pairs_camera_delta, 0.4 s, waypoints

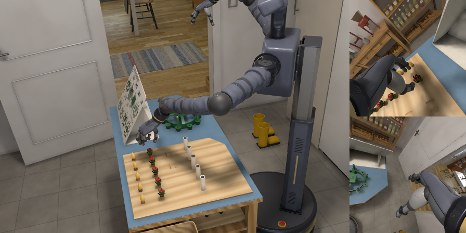R 156 -522 2056, 8 84 54, -93 -14 35, 96, tips 15 -12 123, 21 106 124, 4 106 125, -13 107 122, -28 104 102. L -127 121 1791, 7 84 53, 99 -14 8, 40, tips 15 -19 124, 24 -74 125, 6 -74 125, -10 -41 66, -21 -40 59. Base. Camera 1161, -8 -84 -54

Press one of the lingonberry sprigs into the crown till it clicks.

R: position x=+0 y=+0 z=+0 | L: position x=+0 y=+3 z=+2 rotation rx=+0.0 ry=-0.1 rz=+0.1 grip=-1 thumb thumb_x=+0 thumb_y=+0 thumb_z=+0 ring ring_x=+0 ring_y=+0 ring_z=-1 little little_x=+0 little_y=+0 little_z=+0 | base forward=+0 left=+0 turn_left=+0.0
